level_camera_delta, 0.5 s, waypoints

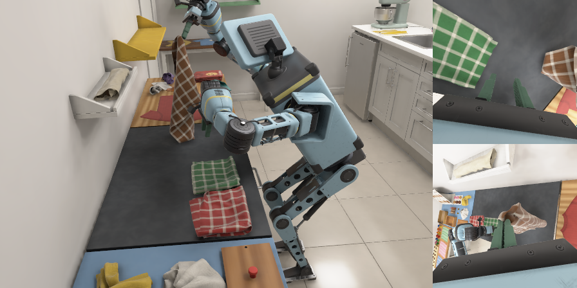R -159 300 1644, -38 76 -52, -40 37 84, 2. L -74 661 1387, -15 97 19, -34 -23 91, 38. Base. Camera 1600, -2 46 89, 100 4 0

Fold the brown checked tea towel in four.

R475549536505500497502 L469514536503474493500 B500500500
